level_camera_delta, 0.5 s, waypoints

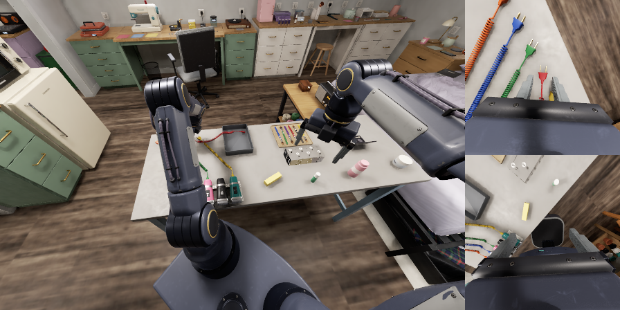R 262 382 319, 0 100 0, 80 0 -60, 110. L -236 644 632, -31 94 13, 39 0 92, 38. Camera 1478, 0 79 61, 100 0 0

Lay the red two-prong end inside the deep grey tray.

R500500500500500500500 L493519503500500500500
